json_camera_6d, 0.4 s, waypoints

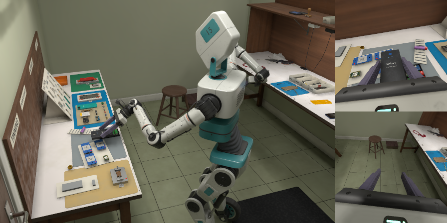R 615 -197 2248, -8 19 98, 99 -5 9, 76. L -393 123 1811, -77 63 6, -30 -44 84, 77. Base. Camera 1035, -1 -88 -47
{"right": {"position": [0.615, -0.197, 2.248], "rotation": [-0.070, -0.981, 0.182, 0.994, -0.054, 0.090], "gripper": 0.076}, "left": {"position": [-0.393, 0.123, 1.811], "rotation": [-0.556, -0.637, -0.533, -0.301, -0.444, 0.844], "gripper": 0.077}, "base": [0.000, 0.000, 0.000]}

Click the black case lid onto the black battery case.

{"right": {"position": [0.615, -0.197, 2.248], "rotation": [-0.070, -0.981, 0.182, 0.994, -0.054, 0.091], "gripper": 0.076}, "left": {"position": [-0.376, 0.099, 1.894], "rotation": [-0.564, -0.635, -0.528, -0.290, -0.446, 0.847], "gripper": 0.066}, "base": [0.000, 0.000, 0.000]}
